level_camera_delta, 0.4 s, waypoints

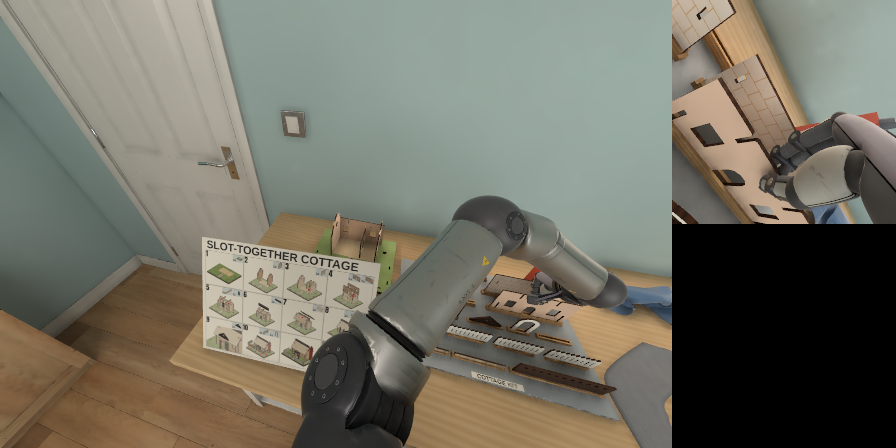R 533 529 324, 24 97 -7, 27 0 96, 1, tips 12 32 105, 20 45 106, 6 45 105, -9 34 56. Base. Head -75 40. Camera 631, 0 64 77, 100 0 0

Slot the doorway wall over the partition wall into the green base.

R499494501500500500499t502516495i499495498m499492497r500500497 E501500
